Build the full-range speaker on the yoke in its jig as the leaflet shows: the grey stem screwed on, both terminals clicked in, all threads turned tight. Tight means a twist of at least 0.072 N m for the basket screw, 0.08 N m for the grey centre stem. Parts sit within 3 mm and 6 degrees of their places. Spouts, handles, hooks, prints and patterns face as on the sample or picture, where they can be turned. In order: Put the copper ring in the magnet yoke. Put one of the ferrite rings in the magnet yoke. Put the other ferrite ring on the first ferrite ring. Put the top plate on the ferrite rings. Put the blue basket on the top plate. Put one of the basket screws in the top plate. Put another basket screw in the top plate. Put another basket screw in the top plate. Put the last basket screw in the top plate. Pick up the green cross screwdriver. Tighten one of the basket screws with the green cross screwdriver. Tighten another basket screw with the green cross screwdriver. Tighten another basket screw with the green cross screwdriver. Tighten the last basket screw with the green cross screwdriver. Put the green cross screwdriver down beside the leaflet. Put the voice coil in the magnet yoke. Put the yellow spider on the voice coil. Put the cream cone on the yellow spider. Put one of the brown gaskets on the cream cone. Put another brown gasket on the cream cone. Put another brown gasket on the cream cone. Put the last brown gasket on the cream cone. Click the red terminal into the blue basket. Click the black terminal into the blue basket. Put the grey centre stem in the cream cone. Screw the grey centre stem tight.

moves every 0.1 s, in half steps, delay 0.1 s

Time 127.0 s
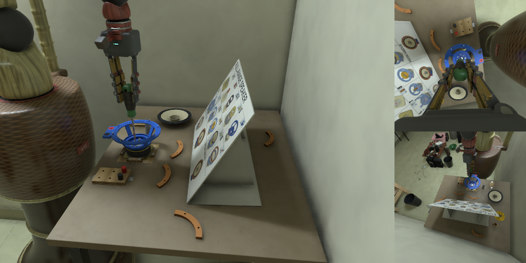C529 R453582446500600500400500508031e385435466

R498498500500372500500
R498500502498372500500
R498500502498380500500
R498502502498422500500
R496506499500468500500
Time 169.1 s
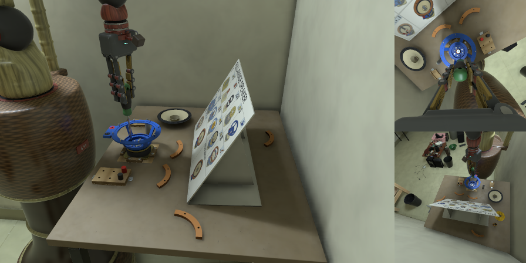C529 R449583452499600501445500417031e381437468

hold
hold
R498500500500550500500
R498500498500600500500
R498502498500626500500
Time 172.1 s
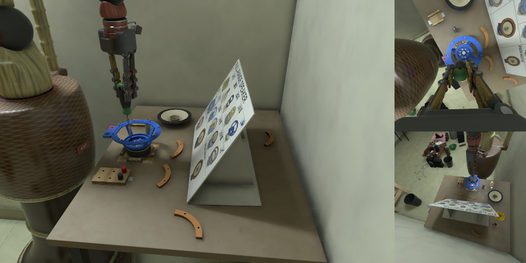C529 R449582452500600501597501474031e380436468

R498498498500372500500
R498498500500372498500
R496498499500372498500
R496496497500372498500
R496496497500372498500
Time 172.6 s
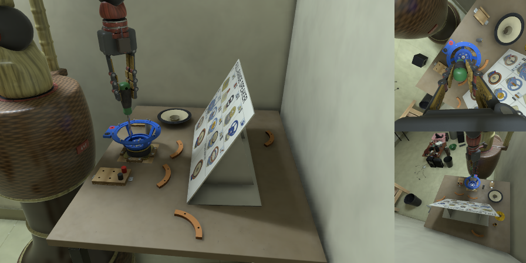C529 R449582452499600501565500576031e380436468

R498498498500372500500
R498498498500372500500
R498498498500372500500
R498498498500372498500
R498496500500372498500
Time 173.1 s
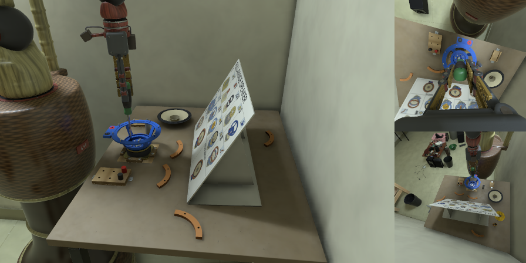C529 R449582452499600501460499592031e380436468

R498496500500372498500
R498496500500372498500
R498498500500372498500
R498498500500372498500
R498498500500370500500
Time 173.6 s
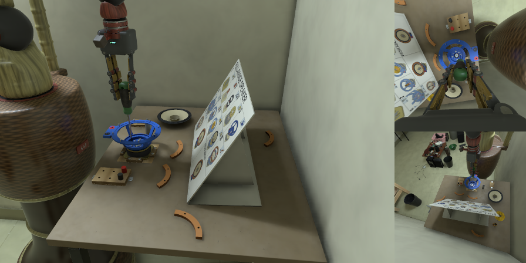C529 R449582452499600501400499504031e380436468

R496498499500370500500
R496498499500372498500
R496500499500382498500
R498502500500422498500
R498506500500466500500
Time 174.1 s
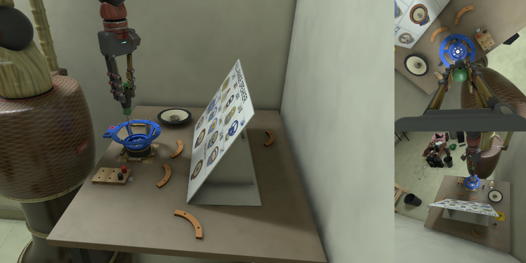C529 R449583452499600500443500418031e380436468

hold
hold
hold
R496502497500548500500
R496502497500594500500
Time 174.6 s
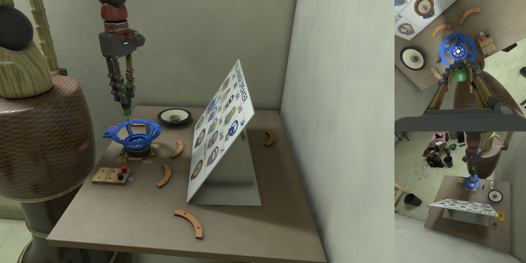C529 R449583452499600501438500422031e381437468

R496502497500618500500
R496500497500620500500
R498500498500620500500
R498500498500620500500
R498500498500620500500
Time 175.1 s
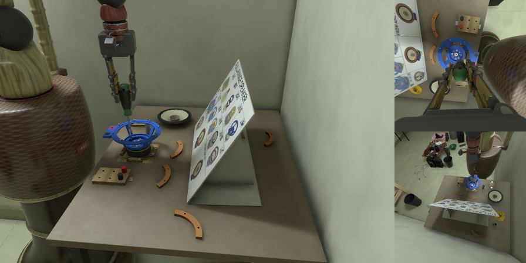C529 R449583452499600501401499513031e381437468

R498500500500622500500
R496500499500622500500
R496500499500620500500
R496500497500620500500
R498500498500620500500
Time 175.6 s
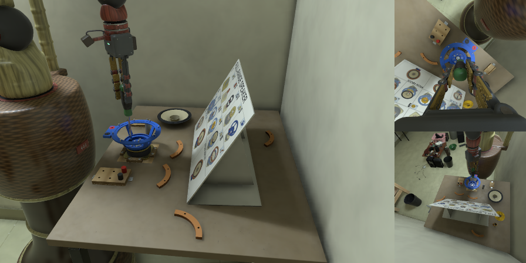C529 R449583452499600501462499592031e381437468

R498500500500622500500
R496500499498622500500
R496500499498620500500
R496500499498620500500
R496500499500622500500
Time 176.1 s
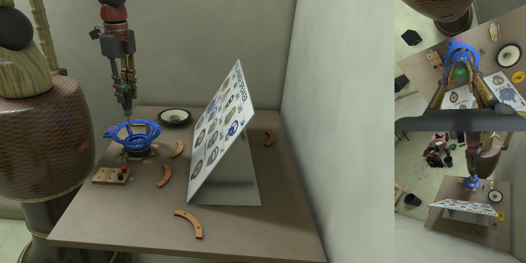C529 R449583452499600501560500580031e382437468

R496500497500614500500
R496500497500576500500
R498500500498534500500
hold
hold
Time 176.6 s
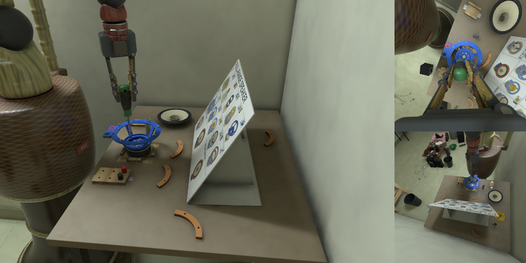C529 R449583452499600501592501538031e381436468

hold
R496500497500546500500
R498502500500590500500
R498502500500614500500
R498502500498608500500
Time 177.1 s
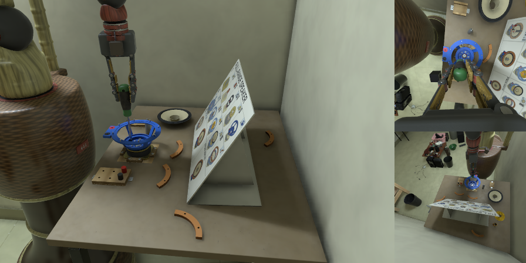C529 R449583452499600501600501492031e382436468

R496502499500574500500
hold
hold
hold
R496498499500494498500
R496494499500484498500
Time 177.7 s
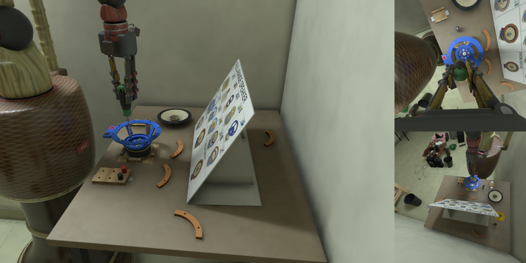C529 R449583452499600501593501463031e381436468

R496484499500482498500
R498476498500478500500
R498478498500444500500
R498488500500402500500
R502494500500378498500
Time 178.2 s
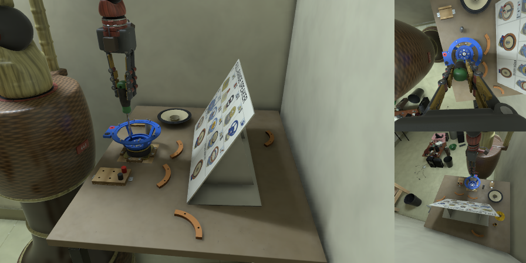C529 R449580452499600501600501495031e378436468

R504496503500374498500
R504496503500374498500
R506498503500374500500
R507496503500372498500
R507498505500372498500
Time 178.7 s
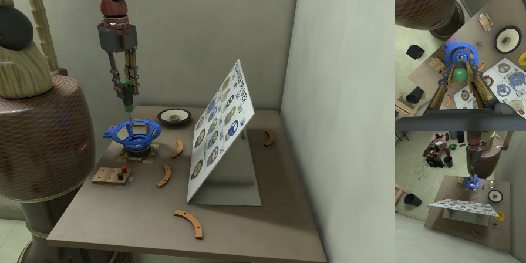C529 R450580453499600501550500587031e380436468

R507496507500372498500
R507496507498374498500
R509496506500374498500
R507498503500372498500
R507498503500372498500
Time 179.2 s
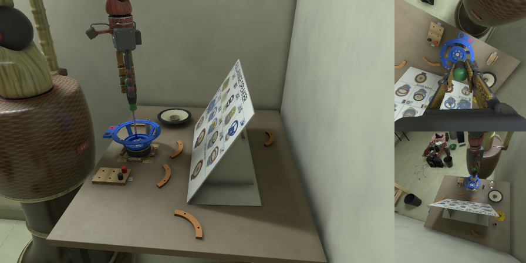C529 R453580455499600501444499583031e381436468

R505496505500372498500
R503496505500374498500
R501496504500374498500
R502498502500372498500
R500498500498372498500
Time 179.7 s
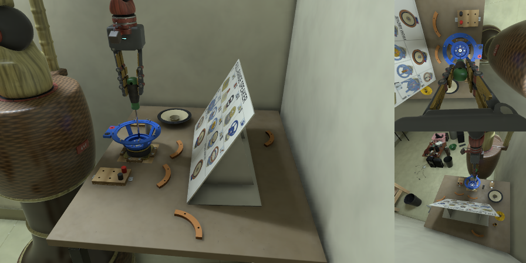C529 R455580457499600501401500486031e382436469

R498500500498374498500
R496504499500382498500
R496508499500422500500
R498512500500468500500
R498508500500494500500
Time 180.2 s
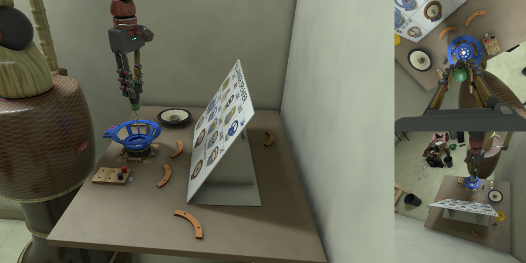C529 R455582457499600501449500414031e384437468

hold
hold
R496500497500550500500
R498502498500600500500
R498502498500628500500
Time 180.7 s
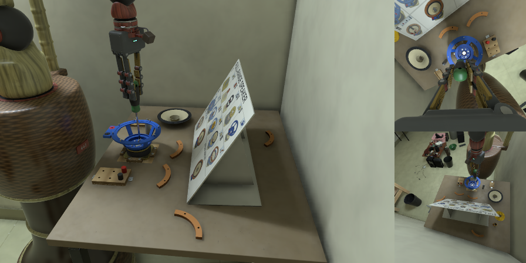C529 R455583457500600501433500426031e384437468

R496502497500630500500
R496502497502630500500
R496502497502630500500
R496502497500630500500
R496502499500630500500
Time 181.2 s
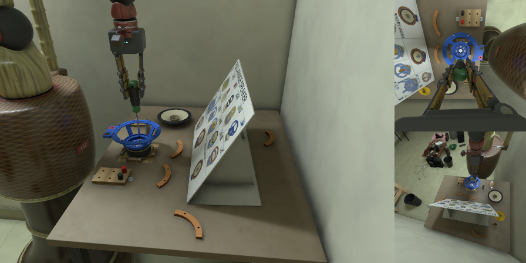C529 R455583456499600501404499527031e385437468

R496502499500630500500
R496502499500630500500
R496502499500630500500
R496502499500630500500
R496502499500632500500
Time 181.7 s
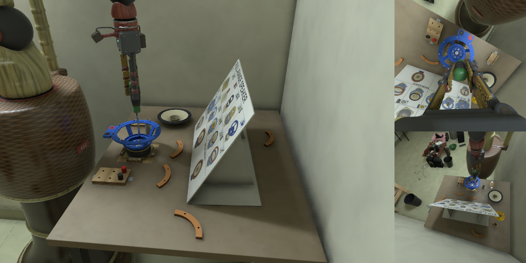C529 R455583457499600500483499598031e385437468

R496502499500632500500
R496502499500630500500
R496502499500630500500
R496502499500630500500
R496502501500630500500
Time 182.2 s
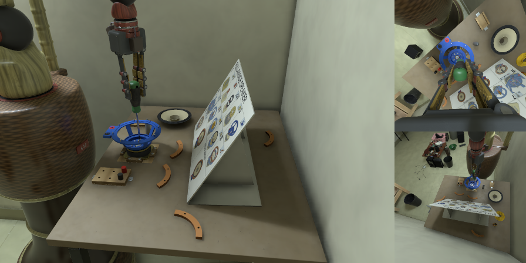C529 R455583457499600501581501558031e385437468

R496502501500630500500
R498502500500630500500
R498502500500630500500
R498500500500622500500
R496494499500582500500
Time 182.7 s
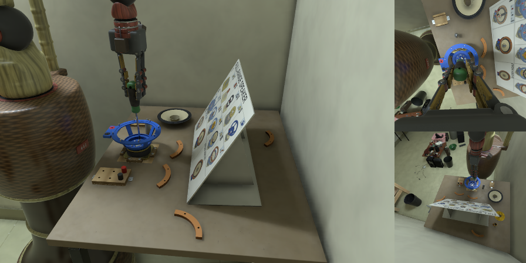C529 R455583457499600501588502452031e385437468

R496486499500528498500
R496486499500458498500
R496490499500404498500
R494496497500378500500
R496498497500374500500
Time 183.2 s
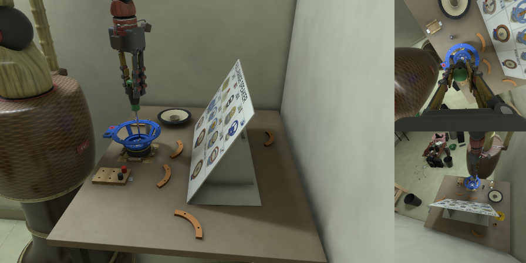C529 R454581457500600501595501470031e383437469

R496498497500372500500
R496498497500372498500
R496496497500372498500
R496496497500372498500
R498496498500372498500
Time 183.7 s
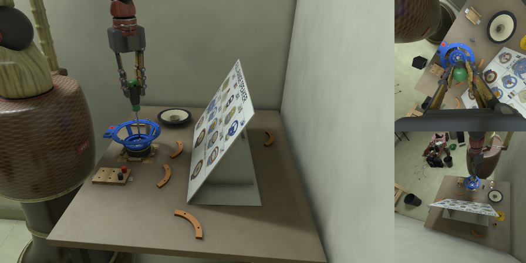C529 R454581457499600501569500572031e383437468

R498498498500372498500
R498498498500372500500
R498498498498372500500
R498496498498372498500
R498496498500372498500
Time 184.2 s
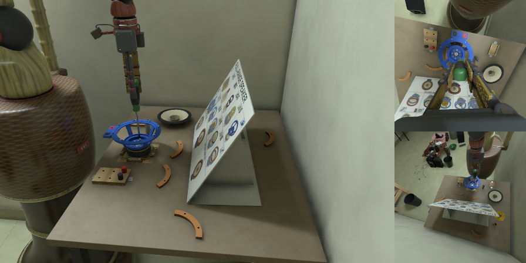C529 R455582457499600500465499594031e383437468

R498496498500372498500
R498498498500372498500
R500498500500370498500
R498498500500370500500
R498496500500372500500
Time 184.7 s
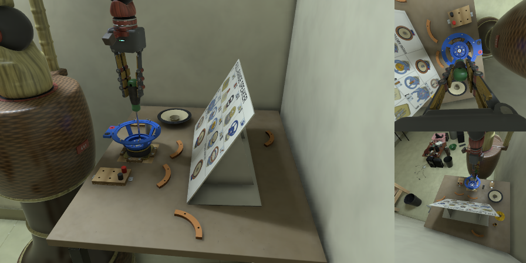C529 R455582457499600501400499509031e384437468

R498496500500372498500
R498498500500372498500
R498500500500380498500
R498504500500422498500
R498506500500468498500
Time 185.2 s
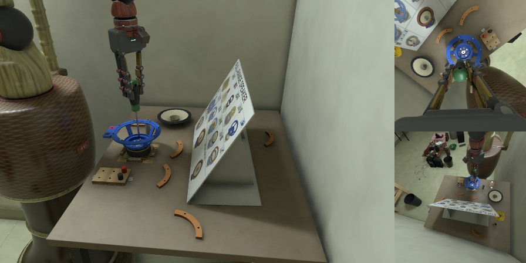C529 R455582457499600501445500417031e384437468

hold
hold
R496500497500550500500
R498502498500600500500
R496502497500628500500
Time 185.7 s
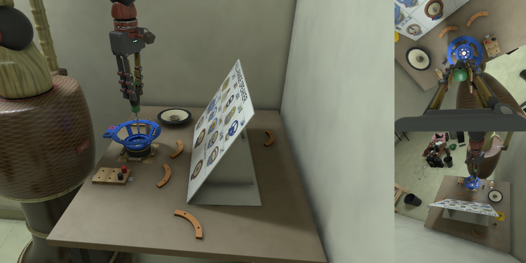C529 R455583457499600501433500426031e385437468

R496502497500630500500
R496502497500630500500
R496502497500630500500
R496502499500630500500
R496502499500630500500
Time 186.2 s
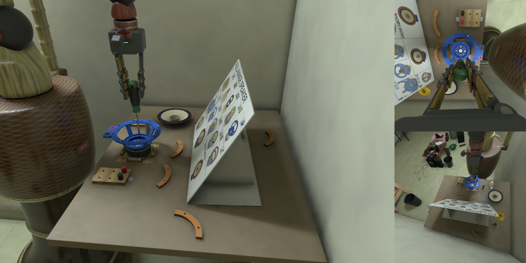C529 R455583456499600501404499527031e385437468

R496502499500630500500
R496502499500632500500
R496502499500632500500
R496502499500630500500
R496502499500630500500
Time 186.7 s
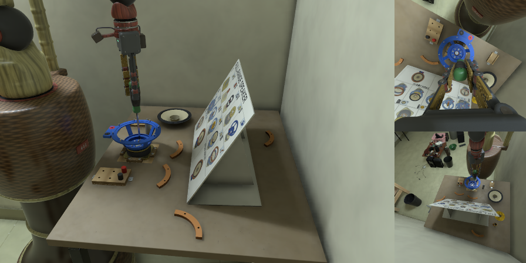C529 R455583457499600500483499599031e385437468

R496502499500632500500
R496502499500632500500
R496502499500630500500
R496502499500630500500
R496502501500630500500
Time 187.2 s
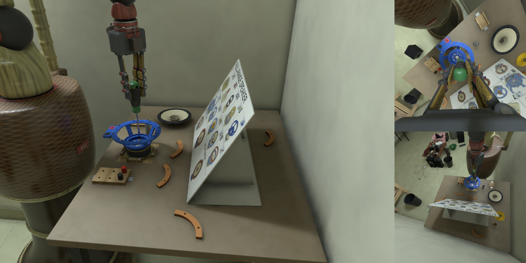C529 R455583457499600501581500558031e385437468

R498502502498630500500
R498502500500630500500
R498502500500632500500
R498500498500624500500
R496494499500580500500
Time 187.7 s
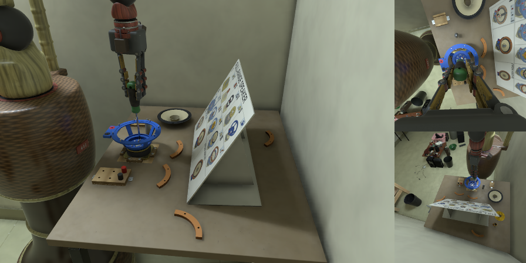C529 R455583457499600501588501452031e385437468

R496486499500526498500
R496486499500458498500
R494490499500406498500
R494496499500378500500
R496498497500372500500
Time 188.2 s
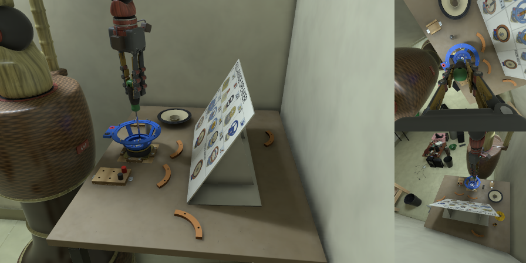C529 R454581457500600501595501469031e383437468

R498498498500372500500
R496498497500372498500
R496496497500372498500
R496496497500372498500
R498496498500372498500
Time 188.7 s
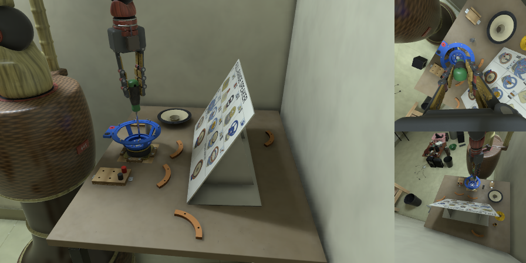C529 R454581457499600501569500572031e383437468

R498498498500372498500
R498498498500372498500
R498498498498372498500
R498496498498372498500
R498496498500372500500
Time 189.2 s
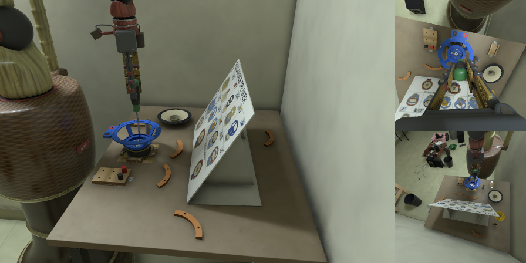C529 R455582457500600501465499594031e383437468

R498496498500372500500
R498498498500372498500
R498498500500372498500
R498496500500372498500
R500496500500372498500
